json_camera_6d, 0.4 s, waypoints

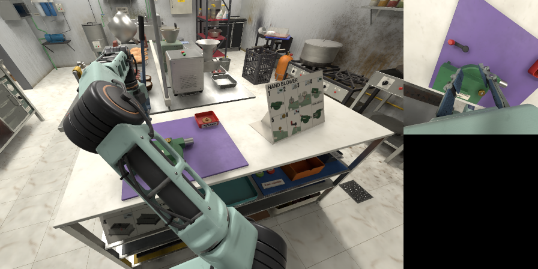R -254 -36 701, 4 75 66, 49 -59 64, 46. Base. Camera 589, 0 -75 -66
{"arm": {"position": [-0.254, -0.036, 0.701], "rotation": [-0.870, -0.300, 0.390, 0.491, -0.591, 0.640], "gripper": 0.046}, "base": [0.000, 0.000, 0.000]}

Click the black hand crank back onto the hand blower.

{"arm": {"position": [-0.283, -0.036, 0.719], "rotation": [-0.974, -0.118, 0.192, 0.222, -0.660, 0.718], "gripper": 0.045}, "base": [0.000, 0.000, 0.000]}
